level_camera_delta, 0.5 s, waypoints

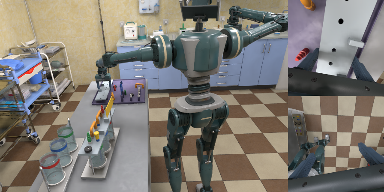R 601 392 1528, 0 100 0, 97 0 24, 110. L -347 704 1509, 0 100 0, -100 0 1, 79. Base. Camera 731, -3 46 89, 100 5 0

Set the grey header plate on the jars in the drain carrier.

R500500500 L463413406500512500491 B500500500
